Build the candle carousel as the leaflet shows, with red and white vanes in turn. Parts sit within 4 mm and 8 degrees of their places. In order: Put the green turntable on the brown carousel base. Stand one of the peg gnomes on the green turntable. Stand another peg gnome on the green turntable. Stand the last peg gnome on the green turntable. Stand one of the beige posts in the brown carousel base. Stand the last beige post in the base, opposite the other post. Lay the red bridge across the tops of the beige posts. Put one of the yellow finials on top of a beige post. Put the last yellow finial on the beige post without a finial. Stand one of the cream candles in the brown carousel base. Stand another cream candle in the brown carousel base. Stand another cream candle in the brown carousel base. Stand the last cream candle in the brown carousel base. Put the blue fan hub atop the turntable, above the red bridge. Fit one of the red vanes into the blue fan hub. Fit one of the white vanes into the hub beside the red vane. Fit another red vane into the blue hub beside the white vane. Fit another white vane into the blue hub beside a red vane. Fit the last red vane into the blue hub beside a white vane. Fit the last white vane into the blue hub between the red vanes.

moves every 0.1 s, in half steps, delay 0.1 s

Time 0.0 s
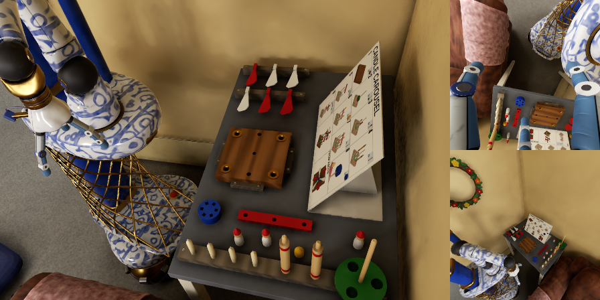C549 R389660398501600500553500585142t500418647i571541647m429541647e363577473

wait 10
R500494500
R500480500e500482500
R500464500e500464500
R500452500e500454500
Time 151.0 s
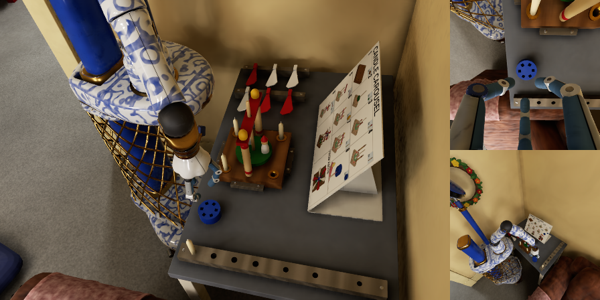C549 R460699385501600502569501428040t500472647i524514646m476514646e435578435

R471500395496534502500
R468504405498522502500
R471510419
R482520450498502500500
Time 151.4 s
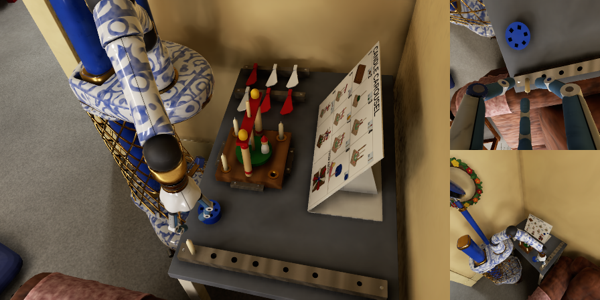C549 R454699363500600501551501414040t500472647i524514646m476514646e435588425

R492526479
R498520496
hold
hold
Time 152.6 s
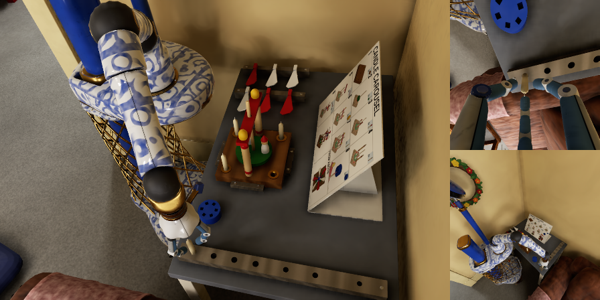C549 R452712357500600500550500413030t500478646i520512646m480512646e435598417

R500500500t500505500i496498500m504497500
Rt500505500i496498500m504497500
Rt500505500i496498500m504497500
Rt500505500i496497500m504498500
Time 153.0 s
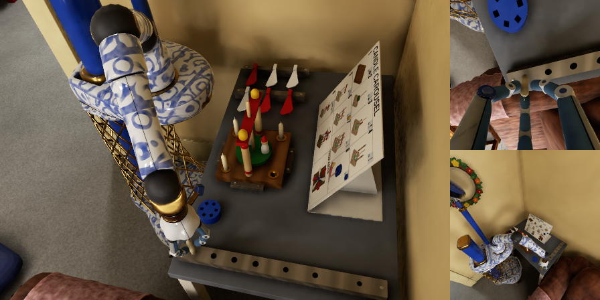C549 R452714356500600500550500414019t500484647i516510646m485509646e435599417

Rt500505500i496497500m504498500
R500498502t500505500i496497500m504498500
R500490502t500502498i497498498m503498498
R500480500t500506496i491495495m509495495
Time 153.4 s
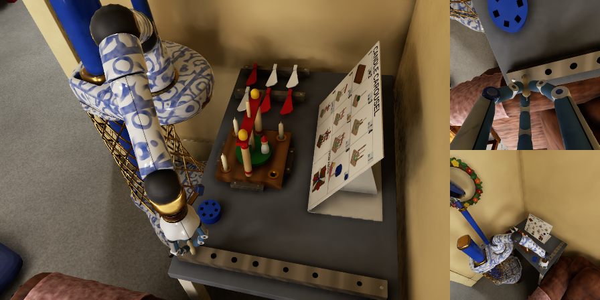C549 R452713357500600500550500414011t500489647i513508647m488507647e435599417

R500468500t500510494i486492491m514492491
R500464500t500511494i486492491m514492491
R500474500
hold
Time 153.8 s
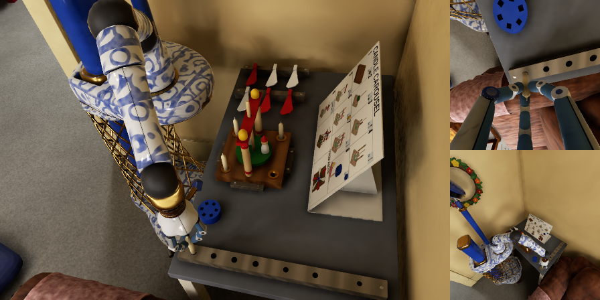C549 R452708357500600500550500414009t500489646i512507646m489506646e435595419

hold
hold
R523494514500508500500
R550488528498518500500
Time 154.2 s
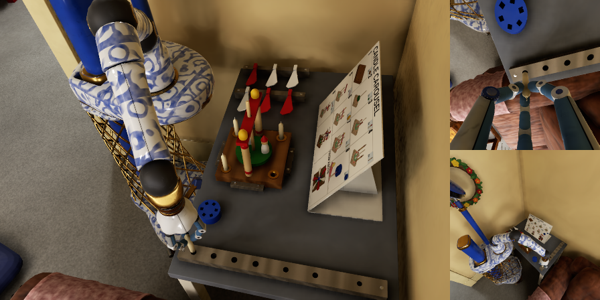C549 R452707357500600500550500413008t500490646i512507646m489506646e435595419

R567484536498536500500
R571486538500552500500
R573486536500560500500
R577484537500562500500
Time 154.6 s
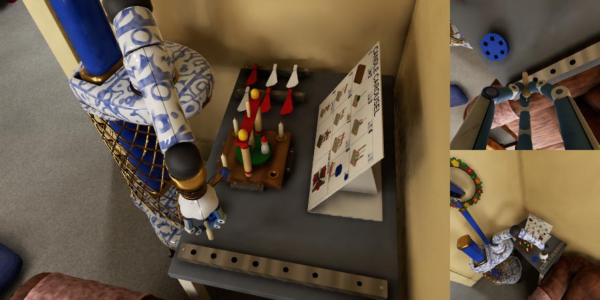C549 R466704364500600500522500403008t500490646i512507646m489506646e443591424

R579482537498564500500e545490532
R579484537498564500500e545492532
R577484539500564498500e549494534
R575484542500562498500e549496538
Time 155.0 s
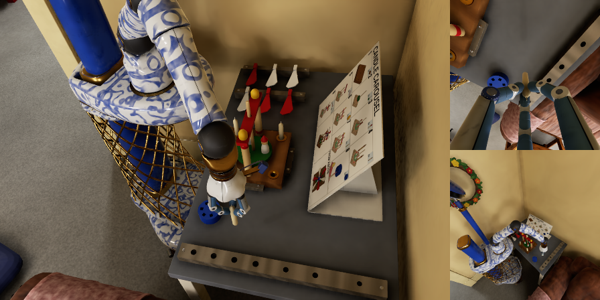C549 R483700372500600499477499403008t500490646i512507646m489506646e454589431

R572482546498564500500e546494544
R570482550498564500500
R563480558498564500500
R555482565500564500500
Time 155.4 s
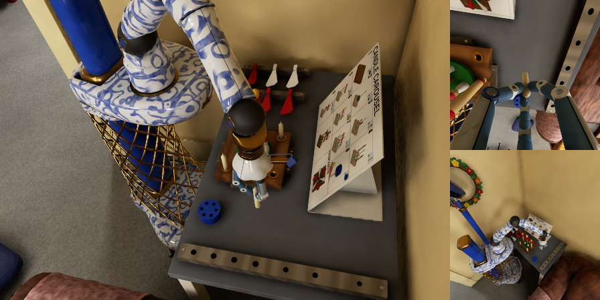C549 R498697382500600498436499423008t500490646i512507646m489506646e464588440

R546482572500564500500
R538484575500564502500
R525492580500564502500
R517502582498562500500
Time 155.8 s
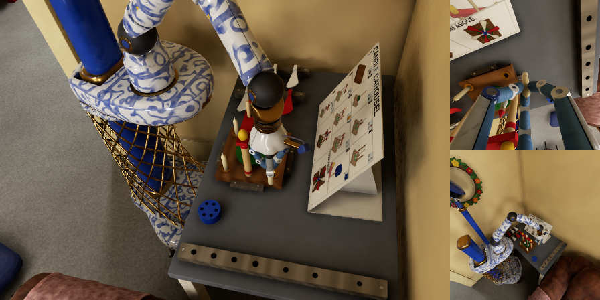C549 R507693397499600499408498461008t500490646i512507646m489506646e470585452

R510522573498554500500
R505540557500546502500
R501552532502530502500
R501552516
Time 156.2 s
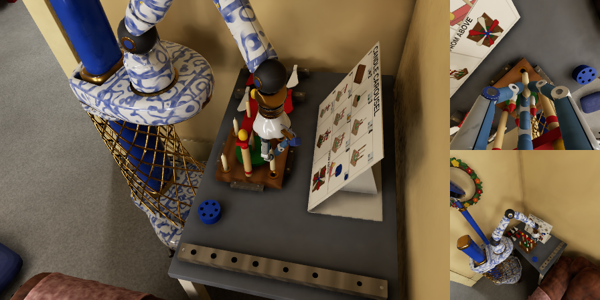C549 R509699411497600498400497497008t500490646i512507646m489506646e474583462

R499536506500504500500
hold
hold
hold
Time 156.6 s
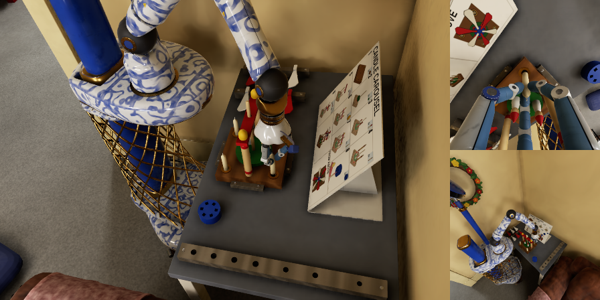C549 R509705412497600499400497501008t500490646i512507646m489506646e477586461

hold
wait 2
R500506502
R500512502
R500514502i486492492m514494492
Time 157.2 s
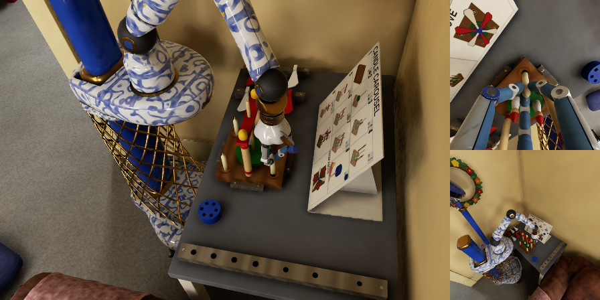C549 R509706413497600499400497501008t500490646i512507646m489506646e477586461

R500512500
R500510500
R500510500
hold
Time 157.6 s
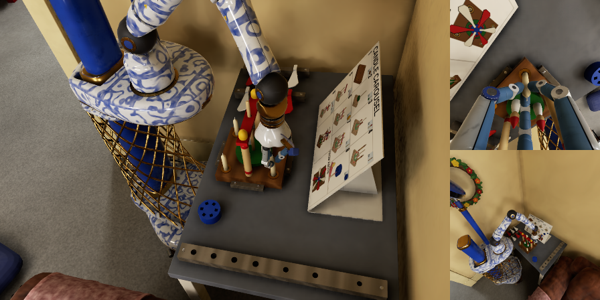C549 R509708413497600499400497501008t500490646i512507646m489506646e478588460

hold
hold
R500508500
R500518500
R500524500
